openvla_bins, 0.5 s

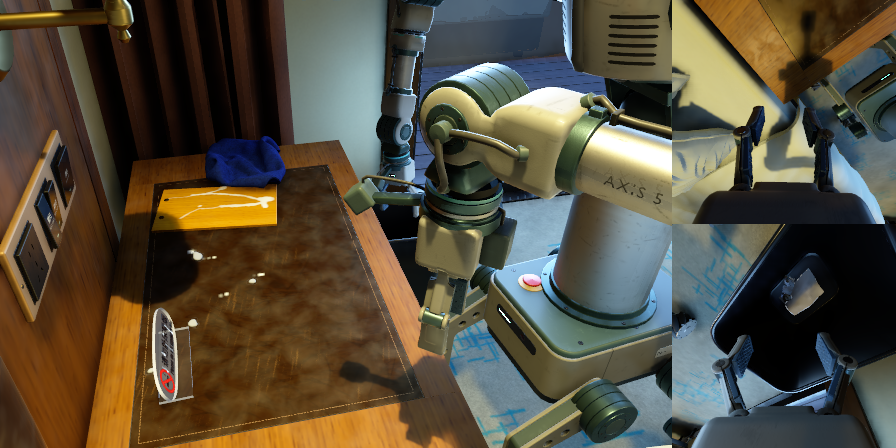R 162 -36 1415, 12 85 51, -83 -19 52, 81. L 107 94 556, 0 82 58, 46 -51 72, 50. Base. Camera 1090, -1 -82 -58

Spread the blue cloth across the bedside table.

124 105 110 123 119 117 214 128 128 128 128 128 128 133 128 128 128
